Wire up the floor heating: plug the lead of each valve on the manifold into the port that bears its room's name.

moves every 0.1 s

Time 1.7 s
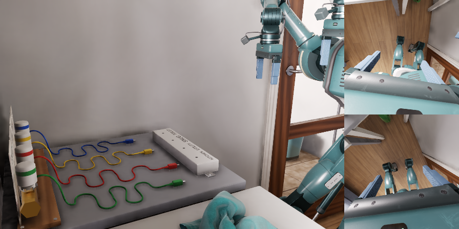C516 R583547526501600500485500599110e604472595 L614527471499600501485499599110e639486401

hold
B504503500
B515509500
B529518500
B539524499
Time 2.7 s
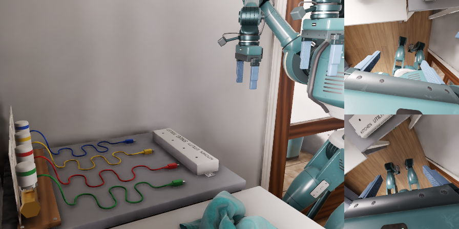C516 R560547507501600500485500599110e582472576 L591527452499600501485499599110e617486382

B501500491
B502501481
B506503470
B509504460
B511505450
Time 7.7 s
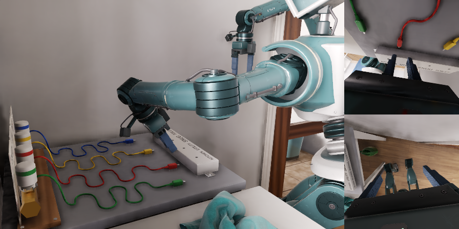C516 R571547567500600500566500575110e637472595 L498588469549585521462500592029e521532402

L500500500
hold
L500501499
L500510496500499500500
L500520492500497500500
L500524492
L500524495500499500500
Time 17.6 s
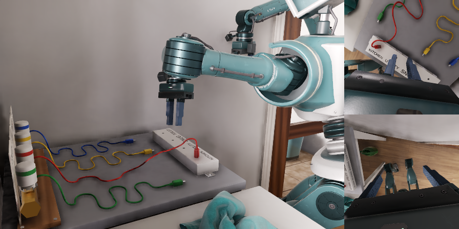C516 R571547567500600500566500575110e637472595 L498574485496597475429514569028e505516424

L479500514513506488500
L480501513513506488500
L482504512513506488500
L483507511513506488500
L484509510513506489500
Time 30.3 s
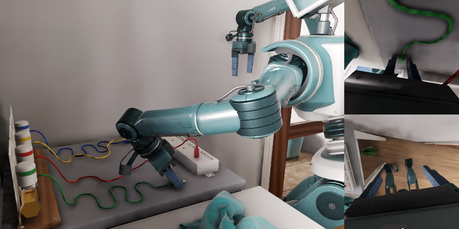C516 R571547567500600500566500575110e637472595 L501602439549585521460500592028e538537390

hold
L500503500
L500502500500500500472
hold
hold
L500501502
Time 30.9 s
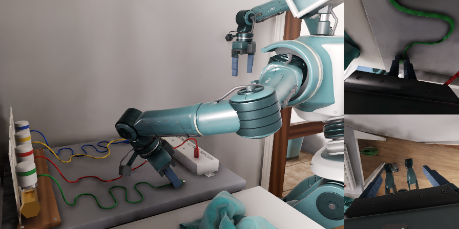C516 R571547567500600500566500575110e637472595 L501602439549584521460501592013e537537390

L500500502500500502500
L500490501498499505500
L501478500496499508500e516506493
L501467500493498512500e518508493
L501462500491498514500e515501494
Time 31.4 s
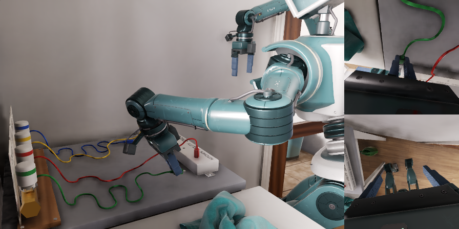C516 R571546567500600500566500575110e637472595 L501591439535592515458501591013e543539388

L501462502490498515500e510489495
L501465505490498515500e506485496
L500470511491498516500
L499476517491498515500
L498484524490498515500e479500509
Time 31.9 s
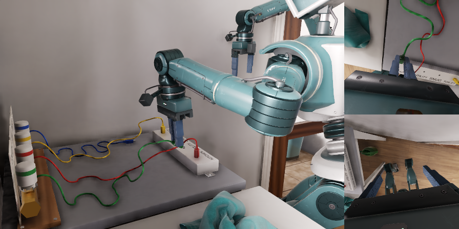C516 R571547567501600500566500575110e637472595 L501574445506600499453504588013e544535387

L497490530490498516500
L497494534491498516500
L497496537491498515500
L496497538491498516500
L496498538491498516500
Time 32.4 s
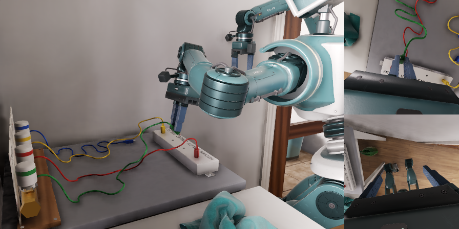C516 R571547567501600500566500575110e637471595 L500571465476595481449504586013e524530399

L497498539491498516500
L497498539491498515500
L497499540491498515500e460481565
L497499539491498516500e469468570
L496498537491498517500e479464573
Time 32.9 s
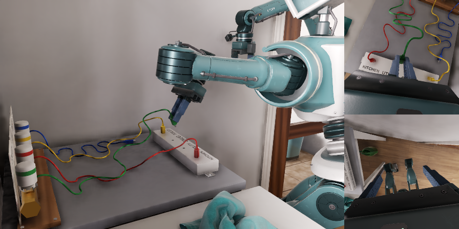C516 R571547567501600500566500575110e637472595 L499570487451579464445503583013e501520432

L497502535491498516500e487470573
L498509531491498515500e495478573
L500515527491499515500e500487569
L501519519492499513500e504495560
L501519512494499510500e506499546
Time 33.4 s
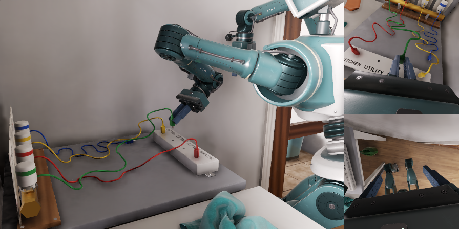C516 R571547567501600500566500575110e637472595 L498577501433556451441500581013e499510470

L500512506497499506500e506497528
L500505502499500502500e504496512
Le502497503
hold
hold
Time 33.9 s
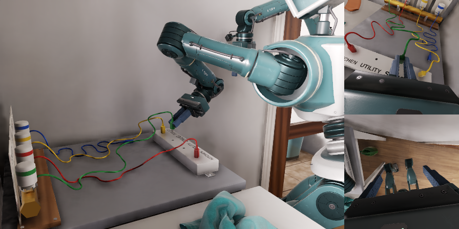C516 R571547567501600500566500575110e637472595 L498580502431553450441500581013e501509477

hold
hold
hold
hold
hold
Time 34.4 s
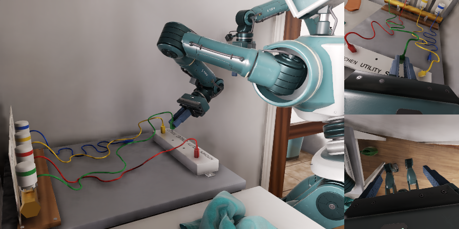C516 R571547567501600500566500575110e637472595 L498580502431553450441500581013e501509477

hold
hold
L501510500e502500508
L501518500e504500514
L500518500e502502511
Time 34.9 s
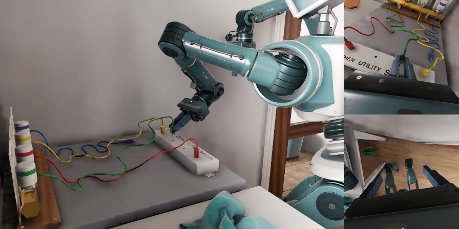C516 R571547567501600500566500575110e637472595 L498584502431553450441500581013e502509480

L500514500
L500511500
L500509500
L499508500500500499500
L499509499501500498500
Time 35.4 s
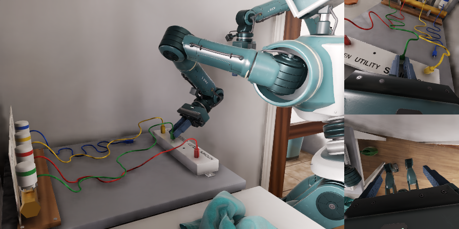C516 R571547567500600500566500575110e637472595 L499589502431553450441500581013e502511483

L499512499502500498500
L499512499502500498500
L498511499
hold
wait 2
L499505500500500498500
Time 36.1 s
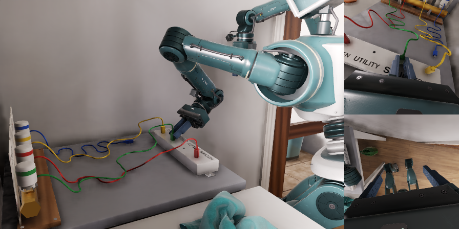C516 R571547567500600500566500575110e637472595 L499590502431553450441499581013e501512483

L500500500499500499500
L500499500
L500499500500500500500
hold
hold
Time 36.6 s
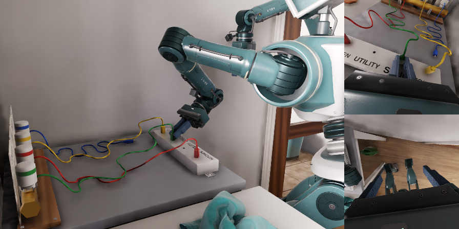C516 R571547567501600500566500575110e637472595 L499590502432553450441500581013e501512483

L500499501500500500515
L500498501
L503489503500500499500
L506479505502501497500
L505475507505502492500
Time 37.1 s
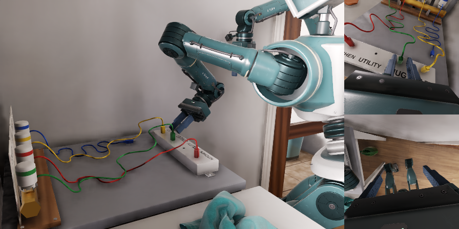C516 R571547567500600500566500575110e637472595 L500584504433557452442500581028e502509481

L501477508507503487500
L494482509508504484500
L488486510508504484500
L482491510508504484500
L477495510509504483500
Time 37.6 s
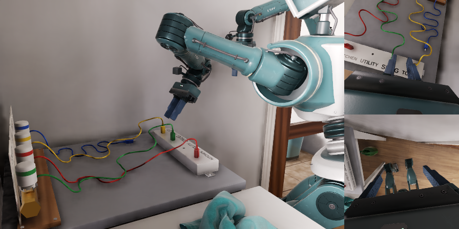C516 R571547567500600500566500575110e637472595 L494575509451580466449505586028e501503462

L473497510509503483500
L472498510509504484500
L472499510509504484500
L471499510508504484500
L472500510508504484500
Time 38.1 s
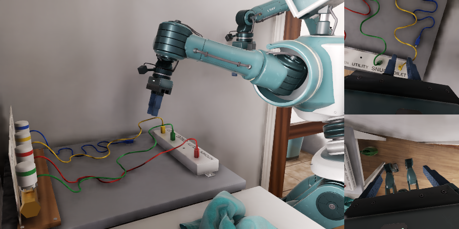C516 R571547567500600500566500575110e637472595 L480574514475595481455506589028e499508450

L473502510509504484500
L475505509509504484500
L477508507509504484500
L479511507509504485500
L481515506509504485500
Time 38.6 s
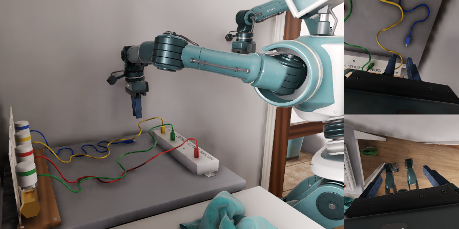C516 R571547567500600500566500575110e637472595 L467578518504600497463504593028e497515452

L484519506508504484500
L486521505508504485500
L489520503507503487500
L492517502506502490500
L495510501504502494500
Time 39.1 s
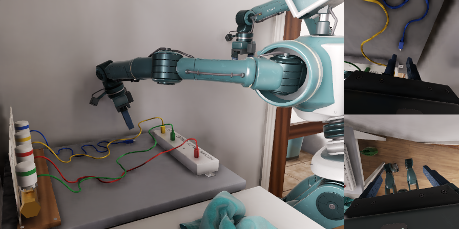C516 R571547567500600500566500575110e637472595 L460589520532594510470500595028e496526461

L498504500
L499500500500500500500
hold
hold
hold
L499510497500499500500
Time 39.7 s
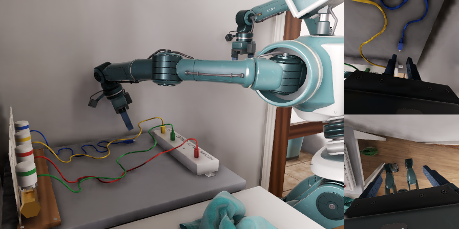C516 R571547567501600500566500575110e637472595 L460589520533594510470500596028e496527463

L498519495500498500500
L497524495500498500500e499508499
L498523496e499507502
L499521498
L499516500
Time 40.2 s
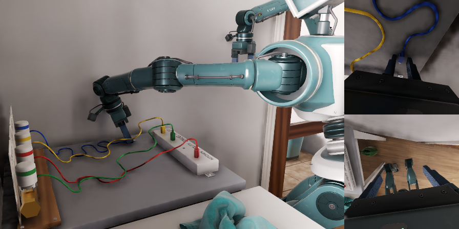C516 R571547567501600500566500575110e637472595 L459601518533594511469500595028e496532463

L500509500
hold
hold
L500502500500500500472
hold
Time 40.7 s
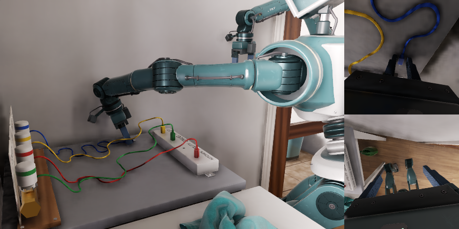C516 R571547567500600500566500575110e637472595 L459602518533594511469500595027e496532464

hold
hold
hold
hold
L501501501500499501500
L501492501498498504500
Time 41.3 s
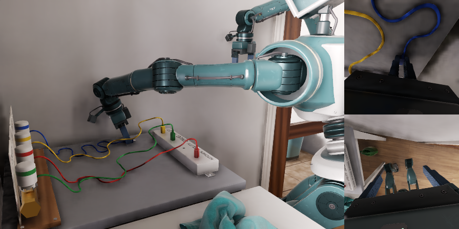C516 R571547567500600500566500575110e637472595 L459602518532594511468500595013e496532463

L501480500495498508500
L501467499492497512500
L501462499490496514500
L502462497489496515500
L505465496490496515500
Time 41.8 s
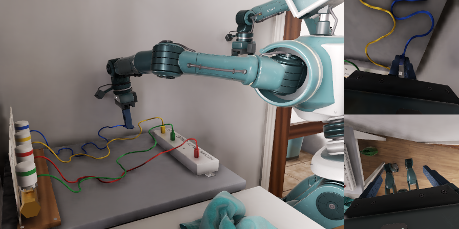C516 R571547567501600500566500575110e637472595 L459586518510600498462505592013e496519457

L509470493490495515500
L513475490489495515500e506476492
L517481487489496515500e506479491
L522487484490496515500e506483490
L526492480490495515500
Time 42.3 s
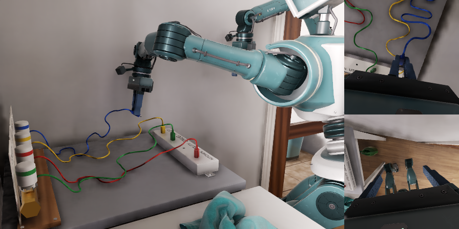C516 R571547567501600500566500575110e637472595 L467573512481596480452509587013e499508452

L529495478489495515500
L530497478489495515500
L531497477489495515500
L531497477490496515500
L531498478490496515500
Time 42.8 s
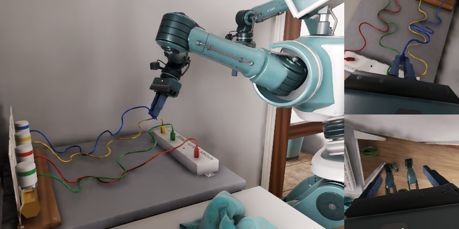C516 R571547567501600500566500575110e637472595 L483571500457581461442509581013e501503450

L531498478489495515500e501491518
L530498479489495515500e501491524
L529500479489495515500
L528504481490495515500e503496537
L525509484490495515500e507493550
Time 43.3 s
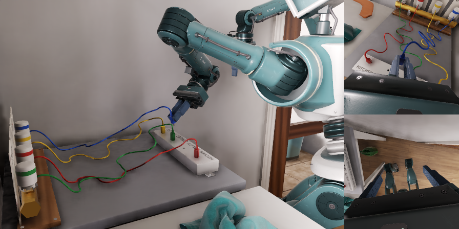C516 R571547567501600500566500575110e637472595 L499571488441557443434505575013e502499463

L521514487490495515500e510498559
L515518491491496513500e507511552
L510518495493497510500e504520539
L505512498497498506500
hold
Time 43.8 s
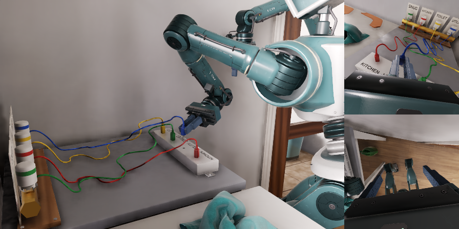C516 R571547567501600500566500575110e637472595 L507579484435535433429501570013e506504487

L500501500500499501500
hold
L500500500
hold
hold
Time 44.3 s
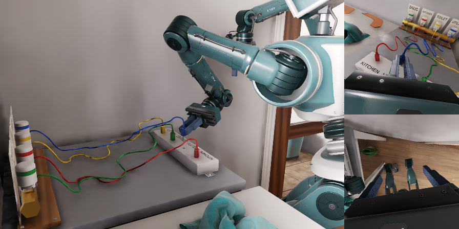C516 R571547567501600500566500575110e637472595 L507579484435534432428500569013e506504487

hold
hold
hold
hold
L500509500
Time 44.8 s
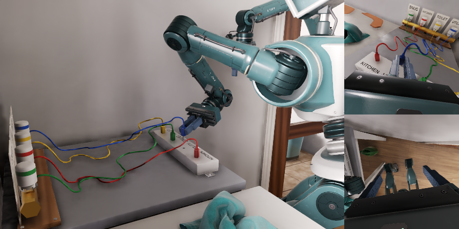C516 R571547567500600500566500575110e637472595 L507580484435534432428500569013e506504487

L501518500
L501519500
L500514500
L500511500
L500509500
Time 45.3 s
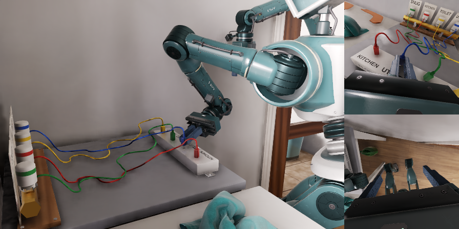C516 R571547567500600500566500575110e637472595 L507588484435534432428500569013e505511491

L500509500501500499500
L499510499502500498500
L498512499
L498514499503500497500
hold
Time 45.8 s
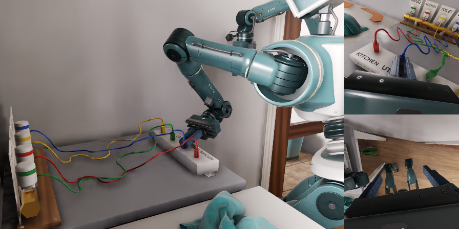C516 R571547567500600500566500575110e637472595 L507590484435534432428500569013e505513491

L498510499
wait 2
L499505500501500499500
L499500500500500500500
L499499501
hold
